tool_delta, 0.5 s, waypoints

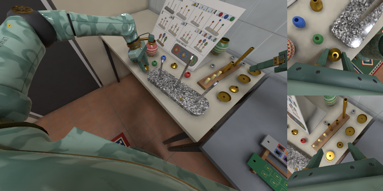R 454 255 263, 3 88 47, 100 -1 -6, 80. L 10 392 421, 40 90 -15, -36 0 -93, 41. Base. Head 19 60. Camera 423, 0 86 50, 100 0 0

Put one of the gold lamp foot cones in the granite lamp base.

R500500500 L578518425492500517490 B500500500
